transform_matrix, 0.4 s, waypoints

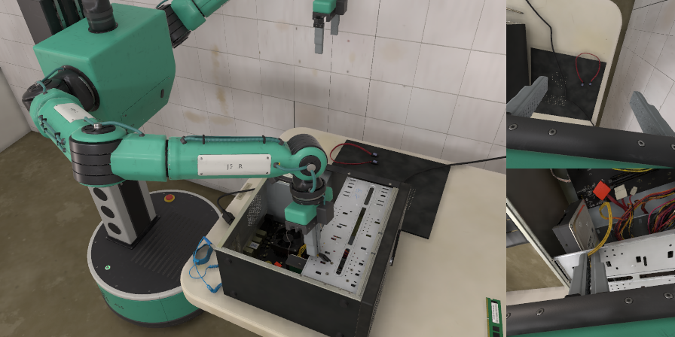R 783 -282 189, 18 -20 -96, 16 97 -18, 3. L 611 246 386, 0 0 -100, 0 100 0, 110. Camera 975 -825 915, -38 65 -66, 89 46 -7
right matrix: -0.971 0.155 0.183 0.783 0.117 0.972 -0.203 -0.282 -0.210 -0.175 -0.962 0.189; gripper: 0.003
left matrix: -1.000 -0.001 -0.002 0.611 -0.001 1.000 0.000 0.246 0.002 0.000 -1.000 0.386; gripper: 0.110

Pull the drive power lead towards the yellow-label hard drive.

right matrix: -0.971 0.155 0.184 0.783 0.117 0.972 -0.203 -0.282 -0.210 -0.176 -0.962 0.189; gripper: 0.000
left matrix: -1.000 -0.001 -0.001 0.611 -0.001 1.000 0.000 0.246 0.001 0.000 -1.000 0.386
